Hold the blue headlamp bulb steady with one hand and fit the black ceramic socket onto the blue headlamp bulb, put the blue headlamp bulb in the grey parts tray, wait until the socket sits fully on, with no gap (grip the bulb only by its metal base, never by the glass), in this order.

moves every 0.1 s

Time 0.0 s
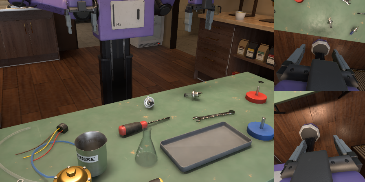C526 R440555499500600500410500457094e364520530 L562551496500600500410500457094e552484578

hold
B500500497
B500500488
B500500476
B500500463
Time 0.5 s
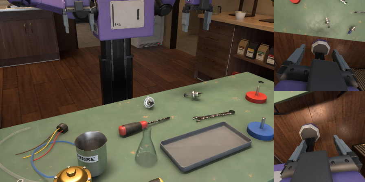C526 R435555501500600500408500461094e362520534 L557552492500600500408500461094e551484576

R498500500 L497499499 B500500452
B500500442
R498500501 B500500434
L499500500 B500500427
B500500422
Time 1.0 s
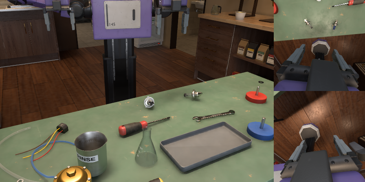C526 R411555512500600500401500483094e348520558 L527551475500600500401500483094e542484560

B500500419
L499500500 B500500418
B500500418
B500500421
B500500426
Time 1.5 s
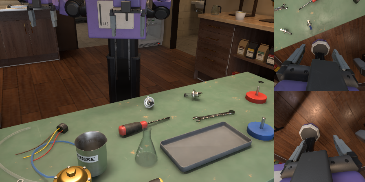C526 R385555533500600500401500512094e338520596 L486551465500600500401500512094e524484541

B500500432
B500500440
L502500500 B500500450
B500500461
B500500473
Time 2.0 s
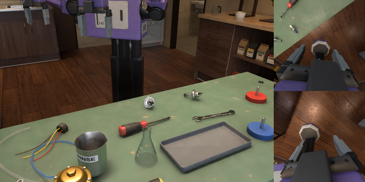C526 R372555551500600500405500530094e338520623 L459551465500600500405500530094e509484532

R501500499 L502500500 B500500485
R502500498 L503500500 B503500498
B511500511
B523501525
L501502496 B536501537
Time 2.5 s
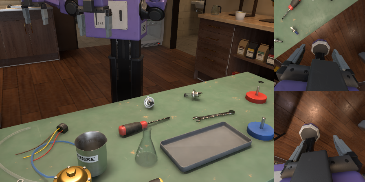C526 R372554543500600499404500527094e336520618 L462551460500600499404500527094e508484528

B547502547
R500501494 L501503494 B556503555
B563504563
L503500499 B567504566
B568504567
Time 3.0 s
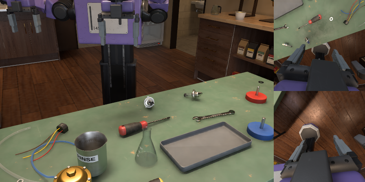C526 R382555492500600500400500506094e332519562 L488551430500600500400500506094e518484509

B567504565
B563504562
B556503556
B547502547
B537502535
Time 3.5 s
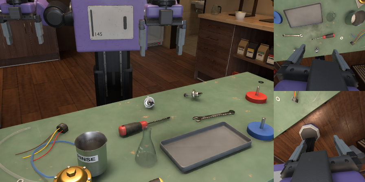C526 R402555447500600500401500486094e339519504 L518552408500600500401500486094e532484492

L498498503 B525501525
B512501511
R498499504 L496498503
hold
hold
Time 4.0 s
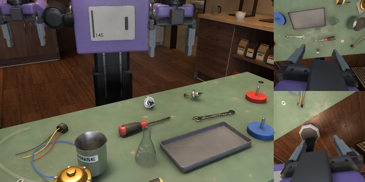C526 R405555442500600500401500483094e341519492 L522551406500600500401500483094e535484488

hold
hold
hold
hold
hold
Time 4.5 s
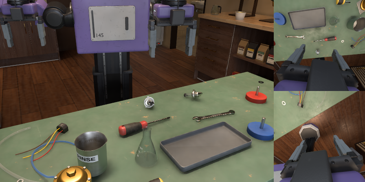C526 R406555442500600500401500483094e341519492 L522551406500600500401500483094e535484488

Le505501499 B500500500
Le516504498
Le527508495
Le534513494
Le537517492
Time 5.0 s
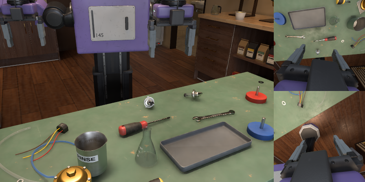C526 R406555442500600500401500483094e341519492 L522552406500600500401500483094e541485487

Le537520491
L500500500e535523490
R501502498501501500460 L500502502499500500464e533522492
R506508489505505501460e508488488 L498510510497499499500e531513502
R512516479511509501476e517479473 L495520521493498499500e530502514
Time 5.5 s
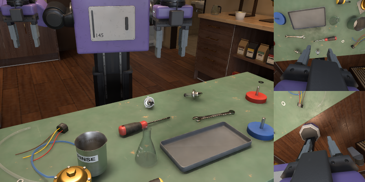C526 R406556441500600502401500485049e342519492 L522553407501600499402500483058e554493484

R520525465518515501500e531469456 L490535536489497498500e531491527
R527533455523520501500 L487546548485497497500e529486535
R533538447526523500500 L485554556483496496500e523483536
R536541443527524498500 L483557560482496496500e513482533
R537542441527525496500 L483559561481496496500e499480527
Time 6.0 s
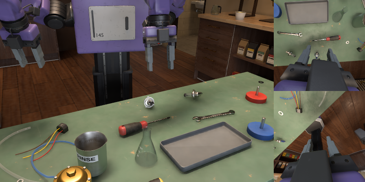C526 R417568423504594534401500512049e359507471 L517571425507597478403502477058e564488496

R537542441526525494500 L483561560482497496500e488482516
R536544444526525492500 L483563558483497497500e473483504
R534546449524524491500 L485564555485498498500e459486491
R529553456519520492500 L487559547488498499500e453491482
R523558465512514494500 L490549538491499499500e456498478
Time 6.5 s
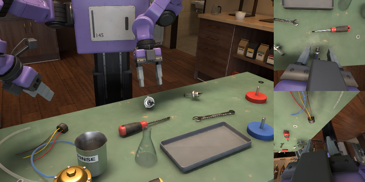C526 R429585403525577558409499541049e384518448 L511594445513590458404501473058e554482497

R515559478506508496500 L493532525494499500500e470502482
R508553488
R503537496
R501521499
hold
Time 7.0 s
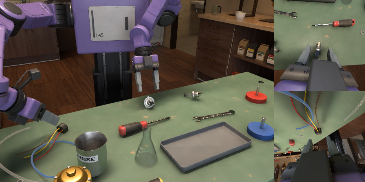C526 R432601399530574560411500545049e393533443 L510600450513588455404500472058e546482493

hold
R500501499
hold
hold
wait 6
R505511507500499500500 L499511509500499500500
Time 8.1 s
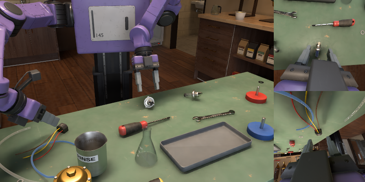C526 R432602399530575559411500545049e393533443 L510600450513588455404500472058e546482492

R510521514500498500500 L497522515500498500500
R513529520 L499531512
R512529521 L501532501
R510525520 L503529493500499500500
R508521517 L503525490
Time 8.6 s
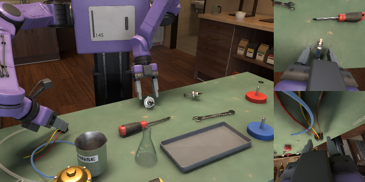C526 R436611406529574560410500544049e392534443 L510611452514588455405500470058e542488484

R507516513 L503519492
R505511510 L502514494
hold
R501503503
hold
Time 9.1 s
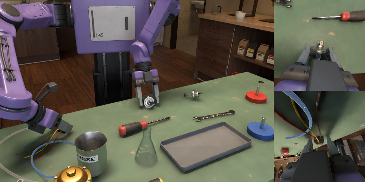C526 R438615409529575560410500544049e391534443 L511616450514588455405500470058e541493480

hold
R500500500500500500460 L500500500500500500460
R500500500500500500460 L500500500500500500460
R500500500500500500460 L500500500500500500460
R500500500500500500490 L500500500500500500490
R500500500500500500490 L500500500500500500490
R500500500500500500490 L500500500500500500490
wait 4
R500487501498500501500 L500486501500502500500
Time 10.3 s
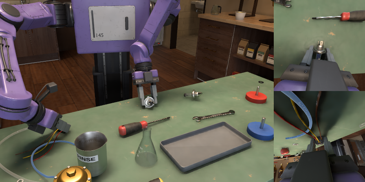C526 R438615409529575560410500544031e391534443 L511616450514588455405500470041e541493480

R500472501496501502500 L500472501500505500500
R500449501493502503500e481459512 L499454500500508500500
R501431501491503504500e479451517 L498444499500511500500e522463550
R504421502490503505500e481447521 L496442496500518500500e530468554
R509419503490504505500e486448522 L494445491500524500500e537478552
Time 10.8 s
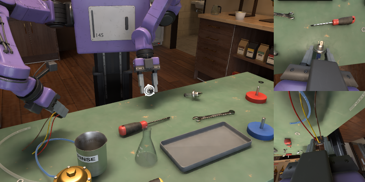C526 R438597409528581552411501546031e385520447 L510600449509588454402500480041e547482494

R522423504490507504500e493452522 L492451486500530500500e542490545
R537430505490511502500e499457521 L492456483500533500500e545500536
R552437507490514501500e507461518 L491460481500535500500e548510527
R563442509491516500500e514463516 L491462480499536500500e550519519
R569445509491517499500e521465515 L490463480499537500500e551528512
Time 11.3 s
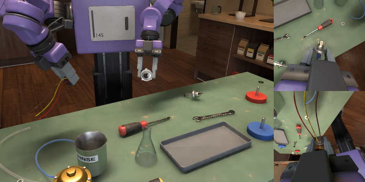C526 R451571411531588537418504557031e384503455 L507583443490589455402500522041e564481508

R572449510491518499500e526465515 L490463480499537500500e549534506
R572456514491517499500e530467515 L491463481500537500500
R571466520492516500500e532470515 L491463481500536500500
R563479524494512500500 L492466483500533501500
R554490526497508499500 L493471485500529501500
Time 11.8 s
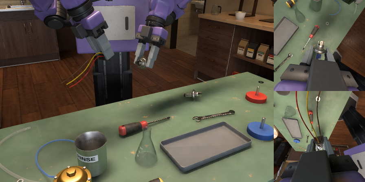C526 R476556416536591521431511572031e396491460 L504571437472589463420500560041e580494508

R542499525499505499500 L494477488500523501500
R532503522500503499500 L495483491500517500500
R523504517
R516503513500502500500 L498494498
R510502508 L499497500499502500500
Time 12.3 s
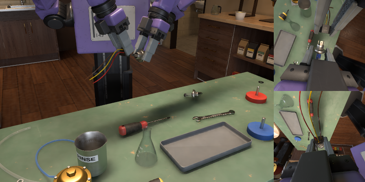C526 R491555425538591517436513576031e403488462 L502563433463589472439500579041e582498505

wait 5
L500500500
hold
hold
hold
R502501503501499500500
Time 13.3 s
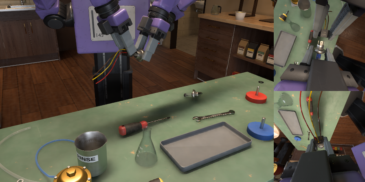C526 R493556426538591517437513576031e404487463 L502563433463588471439500579041e582498505

R505501505501499501500
R506502506
R506501505501499501500
R504501504
R503500503
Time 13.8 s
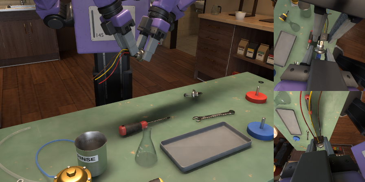C526 R494556427537591518436511576031e406487463 L502563433463588471439500579041e582498505

R503501502
R503501502
R504501503
R504502503500500499500
R504502503
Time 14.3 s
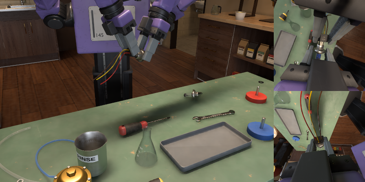C526 R495556428537591518436511576031e406487463 L502563433463588471439500579041e582499505

R503501503
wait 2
R500499500
R497498498
hold
R497499498500500500500
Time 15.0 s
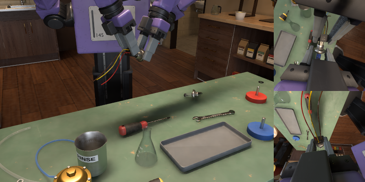C526 R495556428538591519436511576031e406487463 L502563433463588471439500579041e582498505

hold
hold
hold
hold
hold
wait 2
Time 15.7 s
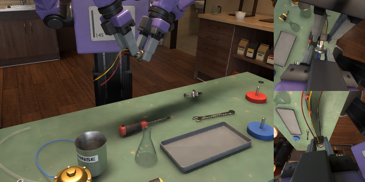C526 R494556427537591518436511576031e406487463 L502563433463588471439500579041e582498505

hold
R500500500501500500500
R500501500501500501500
hold
R501501501
R502501502
R503501503
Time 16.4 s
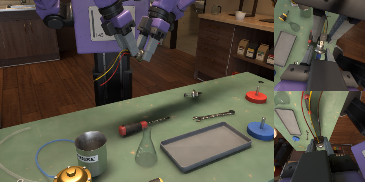C526 R495557428536591519436510576031e406488462 L502563433463588471439500579041e582498505

R503501503
R504501503501500499500
hold
R503501503
hold
hold
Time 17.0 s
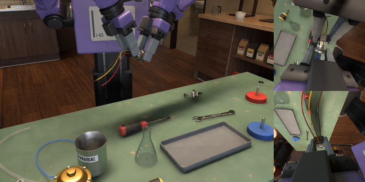C526 R495557428537591519436510576031e407487462 L502563433463589471439500579041e582498505

R499499500
R497498498500500500500
R496498498
hold
R498499499
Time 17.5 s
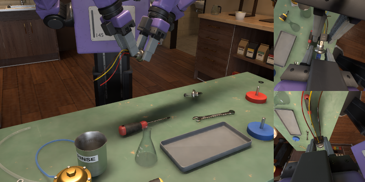C526 R494556427537591519436510576031e406487463 L502563433463588471439500579041e582498505

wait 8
R500500500501500500500
R501500501
R502500501
R503501502
R503501503e500502498
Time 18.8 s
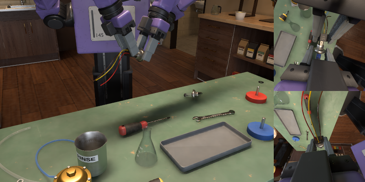C526 R495556428537591520436509576031e407488462 L502563433463588471439500579041e582498505

R503501503
R503502504
hold
R503501503
hold
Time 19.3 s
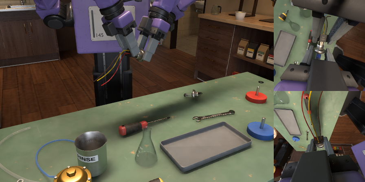C526 R495557428536591519436509576031e407488462 L502563433463589472439500579041e582499505

hold
R499499500
R496498498
hold
hold
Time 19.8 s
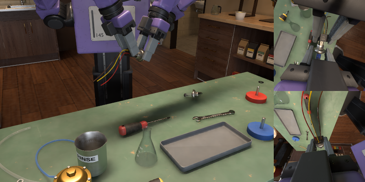C526 R494556428537591520436509576031e406488462 L502563433463588471439500579041e582498505

R498499499
hold
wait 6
R500500499
R501501499
hold
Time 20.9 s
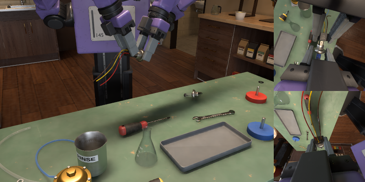C526 R494556427537591520436509576031e406488462 L502563433463588471439500579041e582498505

R502501500
R502501501
R503501502
R504502503
R504502503
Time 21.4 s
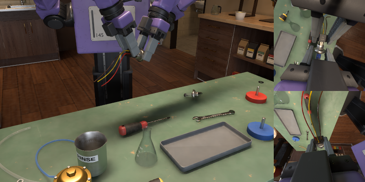C526 R495557428536591520436509576031e407488462 L502563433463588471439500579041e582498505

R503502503
hold
hold
hold
R504502503501500499500
R507504505
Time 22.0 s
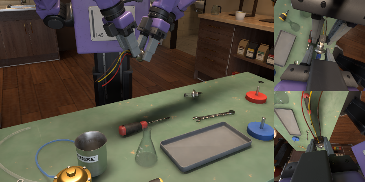C526 R496557428536591520436509576031e407488462 L502563433463589472439500579041e582499505

R509506507503496499500
R510506509504493499500
R509506508
hold
R507504505501505497500
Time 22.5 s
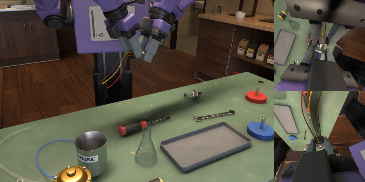C526 R497558429535591523432508573031e409490460 L503564433464589473439500579041e582499505

R506503505500512495500
R506503505499513495500
R505503505500508497500
R505503505502497500500
R506503505504489502500
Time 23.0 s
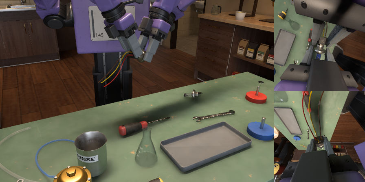C526 R497558429540590519438511578031e407488462 L503563434464589473439500579041e582499505

R506503505504488502500
R506504505503492501500
R506503505501503498500e499502499
R506503505499512496500e493496505
R505503505499513496500
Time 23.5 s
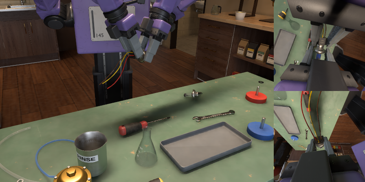C526 R498559429539590520437510577031e408489461 L503564433464589473439500579041e582499505

R505503505500508497500
R505503505502497500500
R506504505504489502500
R506504505504487502500
R506504505503492501500
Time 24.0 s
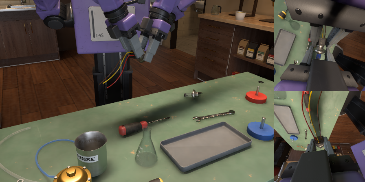C526 R498559430536590523433508574031e408490461 L503564433464589473439500579041e582499505

R506503505501503498500
R506503505500512496500
R505503505500513496500
R505503505500508497500
R505503505502498499500
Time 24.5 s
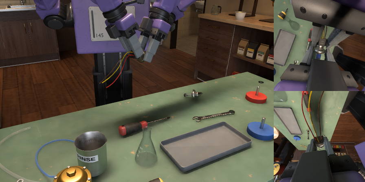C526 R498559430540590518440511579031e407488462 L503564434464589473440500580041e582499505

R506503505503491501500
R506504505503490501500
hold
R505503505502499499500
R504502505501503499500
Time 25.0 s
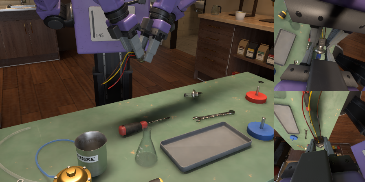C526 R498559430537590522434509574031e409489461 L503564433464589473439500579041e582499505

R502500502500504500500
R499498500499503501500
R497496498
R495496497499501502500
R496496497
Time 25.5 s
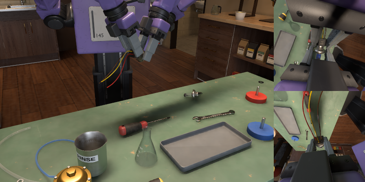C526 R497558429536591519436509576031e408488462 L502563433463588472439500580041e582499505

hold
R498498498
hold
hold
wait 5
R500500500500501500523
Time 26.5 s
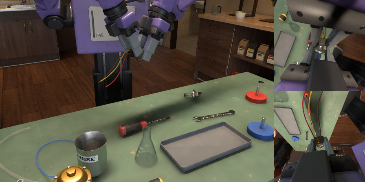C526 R497557429536591519436509576031e409488463 L501562433462588471439500580041e582499505

R501500500500500500500
R501501501
R500499501e498501498
R495489499e494499500
R487477495e488496503
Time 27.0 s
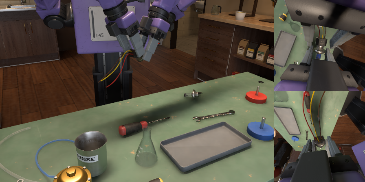C526 R497557429536591519436509576054e408488462 L502563433463588471439500579041e582499505

R470469491e476494508
R453467488e464494511
R435474486e452497513
R425482486e445500514 L501499499
R427489487e448503513 L509500491501501499500
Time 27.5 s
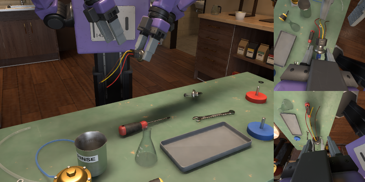C526 R480546425536591519436510576054e395486466 L502563433463588471439500579041e582499505

R438494490e457505512 L521500482502502498500
R459497494 L536501470502504497500
R478499497 L549501460503506497500
L558501454503507496500
L562501451503507496500
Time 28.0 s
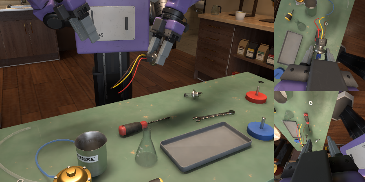C526 R464545422536591519436510576054e383487469 L515563422464590476444500583041e584503502

L562501450502507495500e496516478
L561501450502507495500e492516474
L561501450502507495500e488516470
L561502450502507495500e483516467
L558506453502506495500e479517465
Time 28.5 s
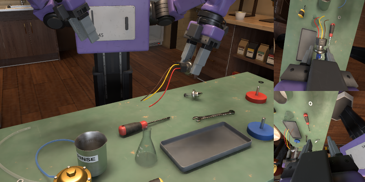C526 R464545422536591519436509576054e383487469 L538563403467593483452499588041e581509492

L553513458502506494500e476519463
L544528470503504491500e480521469
L535544481505503489500e482522474
L526560493506501487500
L520570500506500486500
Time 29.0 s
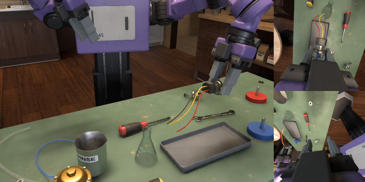C526 R464545422536591519436509576054e383487469 L555574392477597490457499590041e573517481

L516576505506500485500
L514577507506500485500
L514572508506500486500
L513563508506500487500
L513550507505500489500e490521488
